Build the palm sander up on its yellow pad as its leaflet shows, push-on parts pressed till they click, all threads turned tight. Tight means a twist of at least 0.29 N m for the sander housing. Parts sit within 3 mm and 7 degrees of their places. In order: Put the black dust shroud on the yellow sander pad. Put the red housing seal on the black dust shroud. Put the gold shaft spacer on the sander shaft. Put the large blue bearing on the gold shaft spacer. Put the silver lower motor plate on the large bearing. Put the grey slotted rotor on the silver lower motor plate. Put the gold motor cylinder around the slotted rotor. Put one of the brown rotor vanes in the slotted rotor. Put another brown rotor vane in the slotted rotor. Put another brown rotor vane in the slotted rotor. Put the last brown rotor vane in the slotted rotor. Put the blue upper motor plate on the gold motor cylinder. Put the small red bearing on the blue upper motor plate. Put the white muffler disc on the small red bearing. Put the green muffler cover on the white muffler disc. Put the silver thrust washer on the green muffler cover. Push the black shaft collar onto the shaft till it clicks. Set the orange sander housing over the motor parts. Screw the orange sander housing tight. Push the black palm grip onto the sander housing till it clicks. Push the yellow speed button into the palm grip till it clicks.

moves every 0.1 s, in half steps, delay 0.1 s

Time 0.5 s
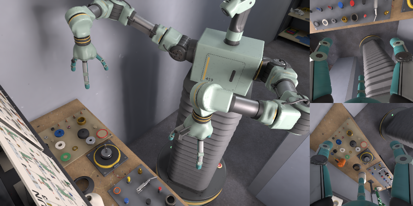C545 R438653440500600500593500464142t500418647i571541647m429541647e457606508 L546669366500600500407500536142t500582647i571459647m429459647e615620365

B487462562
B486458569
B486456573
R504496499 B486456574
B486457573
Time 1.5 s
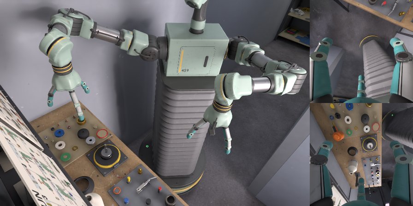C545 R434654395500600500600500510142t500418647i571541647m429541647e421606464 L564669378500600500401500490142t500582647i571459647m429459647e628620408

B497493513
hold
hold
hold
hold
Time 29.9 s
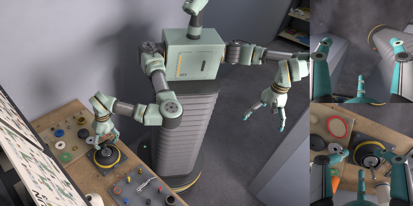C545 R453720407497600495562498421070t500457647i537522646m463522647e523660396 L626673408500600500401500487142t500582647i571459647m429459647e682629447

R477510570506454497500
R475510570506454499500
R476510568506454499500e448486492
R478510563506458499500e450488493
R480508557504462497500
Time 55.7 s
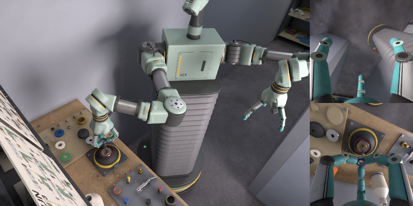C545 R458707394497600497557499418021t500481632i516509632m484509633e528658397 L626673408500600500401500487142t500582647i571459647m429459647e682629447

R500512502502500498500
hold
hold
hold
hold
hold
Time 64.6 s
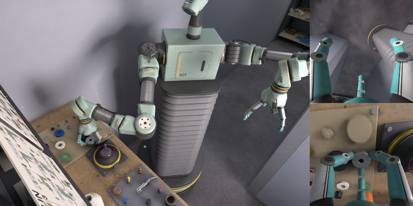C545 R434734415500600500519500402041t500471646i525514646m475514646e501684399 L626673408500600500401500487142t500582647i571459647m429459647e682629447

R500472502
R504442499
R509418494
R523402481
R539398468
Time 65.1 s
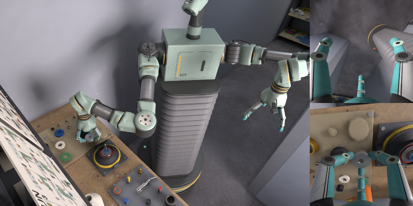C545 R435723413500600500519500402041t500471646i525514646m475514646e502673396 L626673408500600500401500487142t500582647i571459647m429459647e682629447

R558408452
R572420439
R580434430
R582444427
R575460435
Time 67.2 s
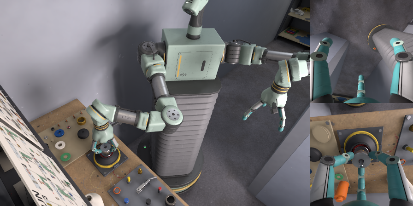C545 R458721394500600500518500402041t500471646i525514646m475514646e526674399 L626673408500600500401500487142t500582647i571459647m429459647e682629447

R500526502t500502499i497498499m503499499
R498510502t500499500i501500500m499500500
R498502502t500498500i502501500m498501500
Rt500497500i503502500m497501500
Rm498501500
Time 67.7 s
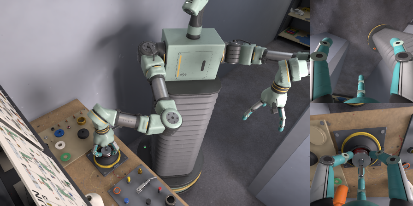C545 R458724394500600500519500402046t500469646i528515646m473515646e526678400 L626673408500600500401500487142t500582647i571459647m429459647e682629447

Rm498501500
Rt500498500i501502500m498501500
Ri501502500m498501500
hold
hold
Rt500499501m499501501
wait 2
R498484502
R498468502
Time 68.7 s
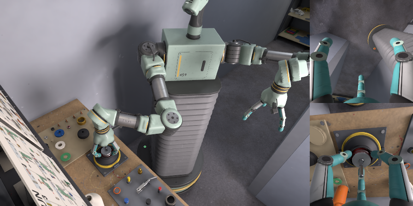C545 R458724394500600500519500402054t500465647i530517646m469518647e526677400 L626673408500600500401500487142t500582647i571459647m429459647e682629447

R496436503
R488412502t500503500i498499500m503498500
R463402507498500500500t500504499i496497499m505497499
R433410511498498502500t500503500i498499500m502499500
R401442517497496505500t500504499i496497499m505497499
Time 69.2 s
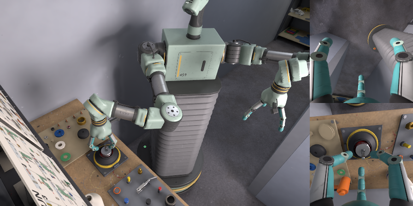C545 R453708394500600499519499402047t500468646i527516646m473516646e521663396 L626673408500600500401500487142t500582647i571459647m429459647e682629447

R381476519495494507500t500500501i500500501m499500500
R369504519493494507500t500499500
R365516520493494507500m498501500
R368520521493494507500e383524504
R368520521493494507500e384526512
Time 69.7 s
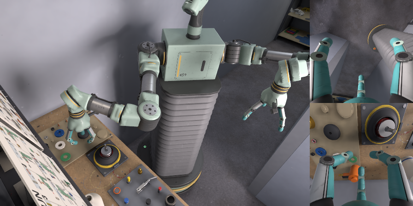C545 R428707397496600495523497403048t500468647i527516647m472516646e498662393 L626673408500600500401500487142t500582647i571459647m429459647e682629447

R368520521492496510500e385526518
R368520521492496510500e385532526
R368522521492496510500
R370522521493494507500
R372526521493494507500
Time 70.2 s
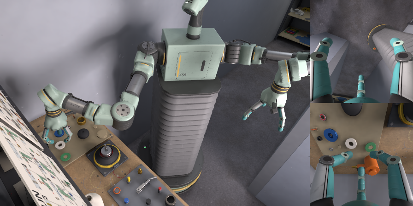C545 R400712401491599491527493404048t500468647i527516647m472516646e474667398 L626673408500600500401500487142t500582647i571459647m429459647e682629447

R382532521494494509500
R409540515
R441546511
R471540506496500503500
R490530502
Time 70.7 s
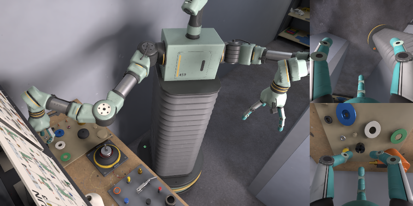C545 R383721403488598488529492405048t500468647i527516647m472516646e459675407 L625673408500600500401500487142t500582647i571459647m429459647e682629447

R498516502
R500508502
hold
hold
hold
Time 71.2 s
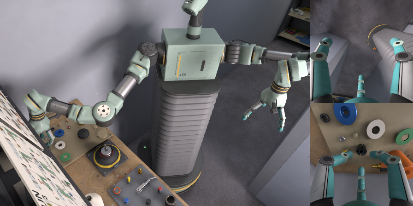C545 R382723403487598487529491405048t500468647i527516647m472516646e458677408 L626673408500600500401500487142t500582647i571459647m429459647e682629447

hold
hold
hold
R505494503
R507494503
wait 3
R500512502
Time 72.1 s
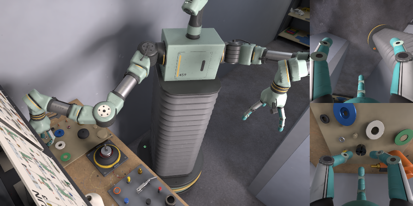C545 R383723403487598487529491405048t500468647i527516647m472516646e459677408 L626673408500600500401500487142t500582647i571459647m429459647e682629447

R500528502
R501544504
R501548504502500498500
R500542502509500492500
R500530502514500487500
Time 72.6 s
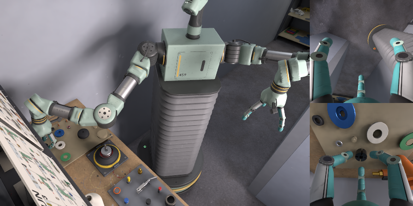C545 R383731403489599488529492405048t500468647i527516647m472516646e459682410 L626673408500600500401500487142t500582647i571459647m429459647e682629447

R500516502512500490500
hold
R502500502504500497500
Rt500504500i496498500m503499500
Rt500512500i489494500m510495500
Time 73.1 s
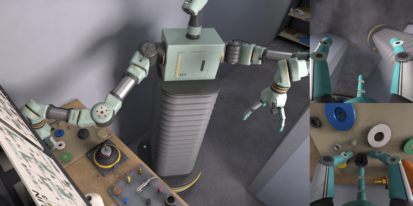C545 R383734403494600494529496404047t500468646i527516647m472516646e456682411 L626673408500600500401500487142t500582647i571459647m429459647e682629447

Ri489494500
Rt500511500i493496499m510494500
Rt500499500i495497499m501499500
Rt500504498i494496497m505497498
Rt500508496i489493495m510494495
Rt500513495i486492493m514492493
Rt500512495i486492493
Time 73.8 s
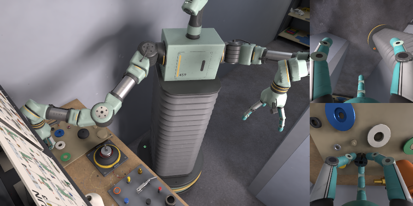C545 R383734403494600494529496404028t500478647i518510647m480512647e456682411 L626673408500600500401500487142t500582647i571459647m429459647e682629447

hold
hold
R503488504491500508500
R503478504486500513500
R509456502486500513500
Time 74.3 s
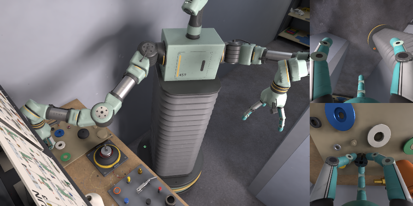C545 R382733403492599492529495404028t500478646i518511647m480512646e457682411 L625673408500600500401500487142t500582647i571459647m429459647e682629447

R520436500
R552426496498498502500
R588428491502496500500
R615440486504494497500
R630448485504494497500
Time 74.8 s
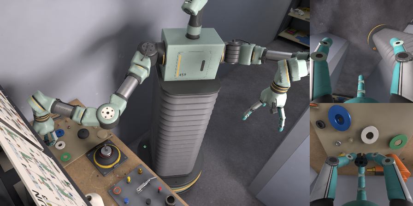C545 R391722402488599488530492405028t500478646i518511647m480512646e469675402 L625673408500600500401500487142t500582647i571459647m429459647e682629447

R635454484505494495500
R638458486505494495500
R638458486505492495500
R639460483
R639458483505494495500
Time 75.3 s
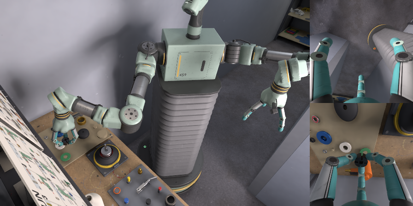C545 R418713399490599490534494406028t500478646i518511647m480512646e494667394 L626673408500600500401500487142t500582647i571459647m429459647e682629447

R639460483505494495500
R637460484505492495500
R636462486
R626468486503494495500m513491493
R610478489503494495500
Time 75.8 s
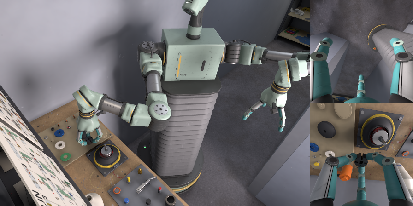C545 R446706395492599492538496408028t500478646i518511647m480512646e521660395 L626673408500600500401500487142t500582647i571459647m429459647e682629447

R574496494
R538512497
R513516502
hold
hold
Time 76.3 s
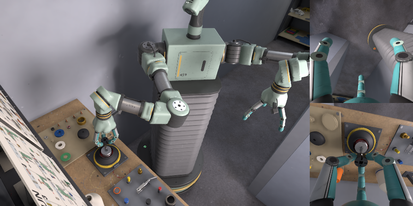C545 R459706394494600493540496409027t500478646i518510647m480511646e530661398 L626673408500600500401500487142t500582647i571459647m429459647e682629447

hold
hold
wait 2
R496500501
R494500501
hold
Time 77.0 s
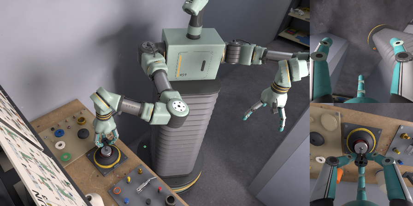C545 R458706394494600493540496409027t500478646i518510647m480511646e530662398 L626673408500600500401500487142t500582647i571459647m429459647e682629447

hold
hold
R498506502
R498514502500502500500
R498522502
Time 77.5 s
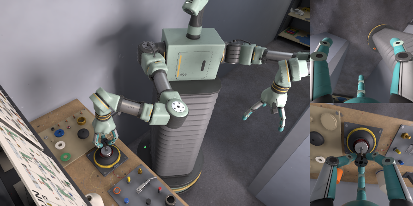C545 R458708394494600493540496409027t500478646i518510647m480511646e529663398 L626673408500600500401500487142t500582647i571459647m429459647e682629447

R498528502
R498534502500500500500
R498536502
R498538502
R498538502
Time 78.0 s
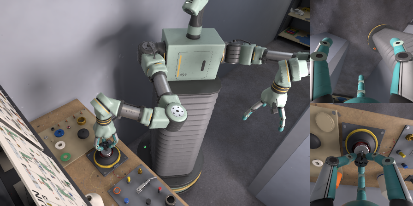C545 R458715394494600494540496408027t500478646i518510647m481511646e529670399 L626673408500600500401500487142t500582647i571459647m429459647e682629447

R498532502
R498526502e503524507
R498516502
hold
Rm512491493
